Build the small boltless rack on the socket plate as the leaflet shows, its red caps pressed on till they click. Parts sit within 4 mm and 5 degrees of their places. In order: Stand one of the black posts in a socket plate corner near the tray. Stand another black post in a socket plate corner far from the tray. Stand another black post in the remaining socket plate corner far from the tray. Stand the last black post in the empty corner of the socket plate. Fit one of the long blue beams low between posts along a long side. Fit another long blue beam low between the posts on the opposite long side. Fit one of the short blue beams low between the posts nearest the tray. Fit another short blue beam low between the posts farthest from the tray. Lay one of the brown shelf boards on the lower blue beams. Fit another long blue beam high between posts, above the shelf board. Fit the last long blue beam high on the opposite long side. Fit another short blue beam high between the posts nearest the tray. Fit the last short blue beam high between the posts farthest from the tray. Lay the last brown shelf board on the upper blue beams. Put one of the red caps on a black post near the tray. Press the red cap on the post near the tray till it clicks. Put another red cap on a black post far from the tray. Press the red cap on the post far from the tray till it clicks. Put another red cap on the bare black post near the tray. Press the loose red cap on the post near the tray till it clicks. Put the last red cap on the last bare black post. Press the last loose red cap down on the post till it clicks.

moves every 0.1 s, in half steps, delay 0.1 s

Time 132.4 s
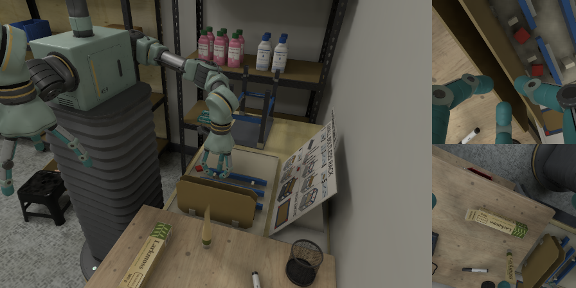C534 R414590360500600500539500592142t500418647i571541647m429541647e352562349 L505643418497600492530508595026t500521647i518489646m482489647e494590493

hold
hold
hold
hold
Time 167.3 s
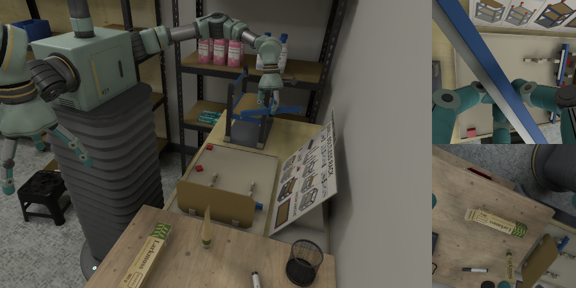C534 R414590360500600500539500592142t500418647i571541647m429541647e352563349 L562623500512594469535466412007t500516645i506493641m495493641e501557565

L564436629498436496500
L559440633498432496500e480476535
L554448638498428495500e480478535
L546460644498426495500
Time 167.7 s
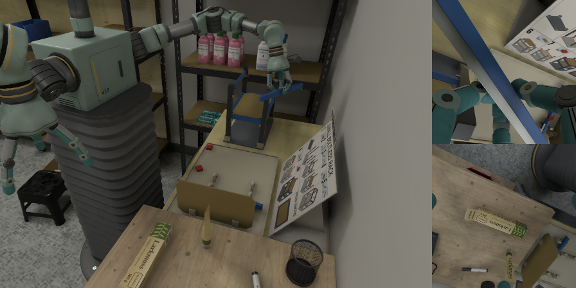C534 R414590360500600500539500592142t500418647i571541647m429541647e352563349 L575612523525593475566464434007t500516645i506493641m495493641e497553573

L532478647498430495500
L512510641498444496500
L493540628499464498500e474540564
L478560593499482498500e477546561
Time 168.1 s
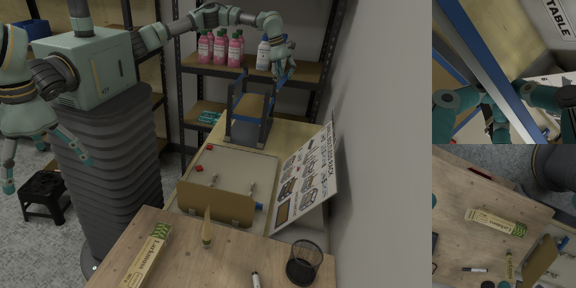C534 R414590360500600500539500592142t500418647i571541647m429541647e352563349 L581610549536592485586461465007t500516645i506493641m495493641e492554583

L473560558
L479540522502500499500
hold
hold
